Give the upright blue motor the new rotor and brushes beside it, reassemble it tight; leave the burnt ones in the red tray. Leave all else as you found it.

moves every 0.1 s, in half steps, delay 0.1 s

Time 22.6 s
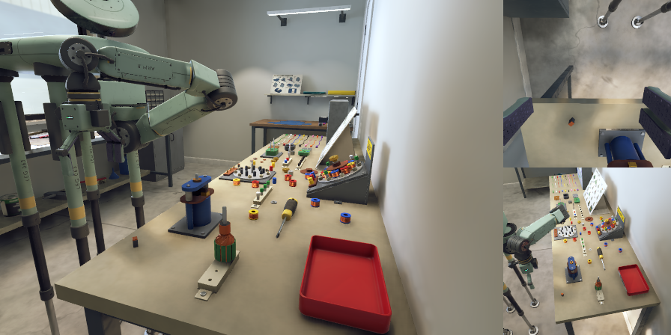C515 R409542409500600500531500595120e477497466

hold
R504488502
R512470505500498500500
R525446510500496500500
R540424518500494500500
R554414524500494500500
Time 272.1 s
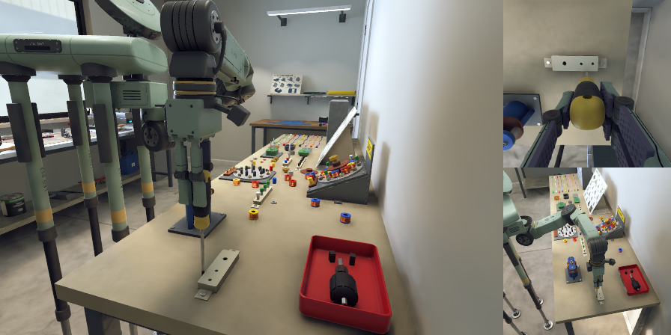C515 R480538361500600500470500405032e489493449

R500510500
hold
R500510500501500501490
hold
hold
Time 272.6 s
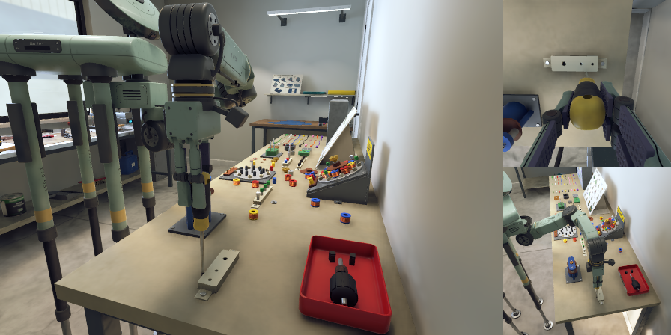C515 R479538361501600500470500405031e490495449

hold
hold
hold
R500492500
R500470503
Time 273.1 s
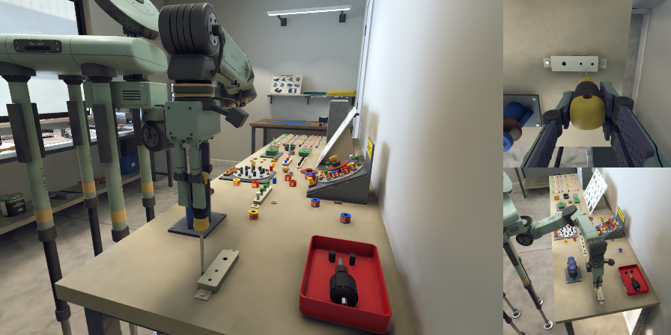C515 R479538361501600500470500405031e490495449

R493444519500494500500
R487430539500484500500e500474524
R481426563500476500500e512478543
R478430577501470501500e514474557
R474434588501466501500e517478560
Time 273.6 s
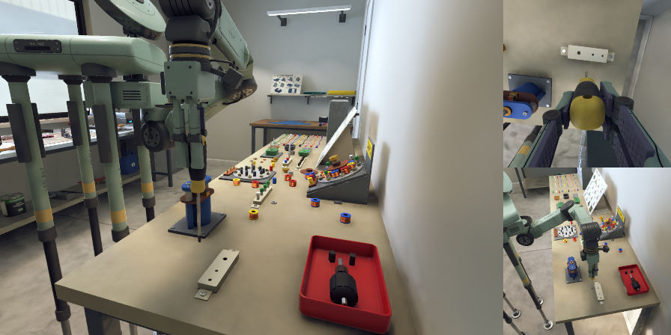C515 R476523371501600499483499402031e491490455

R473436592501464501500e514478563
R473444592501464501500e506470570
R471448593503464500500e504472570
R471454596503464500500e505482568
R474468591503466503500e507492564
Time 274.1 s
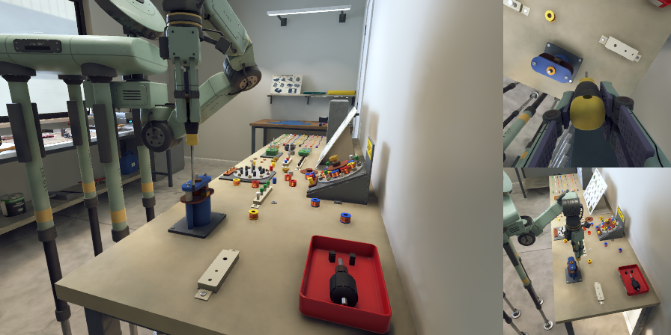C515 R469506396501600499516499401031e494482474

R481490566503474503500e509500549
R488508540501484501500
R495510518501492501500
hold
hold
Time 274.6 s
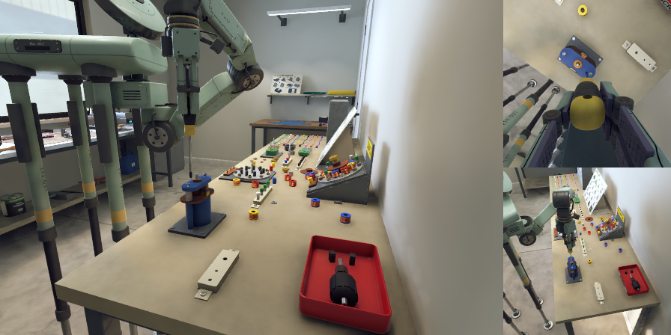C515 R466505409500600500533500406031e496482486

hold
R496502487
R493504477
R495506483
R499506496
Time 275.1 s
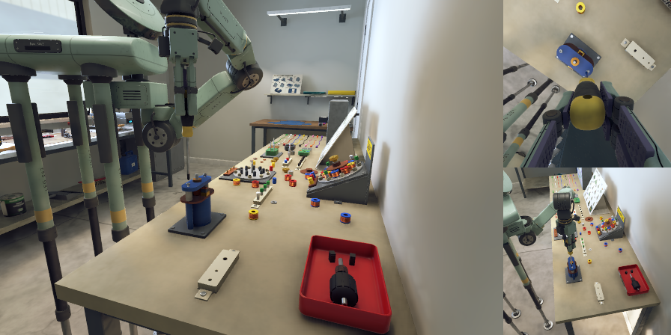C515 R465506406500600500533500406031e495481483

R500506500
R500506500
R500510500
R500512500
hold
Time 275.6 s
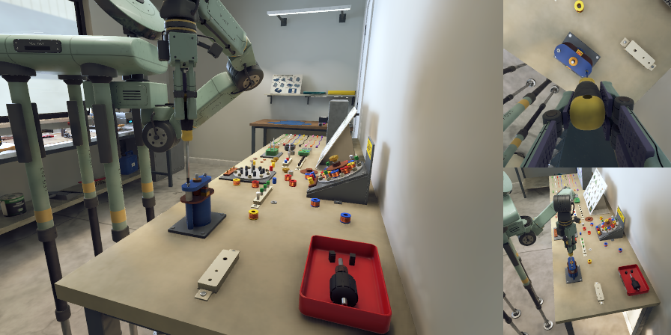C515 R465508406500600499533499406031e496482483

hold
hold
R500508500503548500500
R497508500501596499500e527552462
R499508499501614501500e526552460
R499508499501616501500e514530479
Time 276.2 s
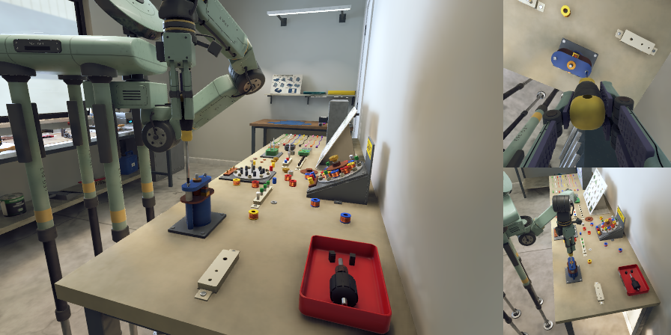C515 R464508406501600499499499400031e498486480

R499508501501614501500e507512496
R499508501501614501500e504508502
R501508501501614501500e504506502
R501508501501614501500e504506502
R501508501501614501500e504506502
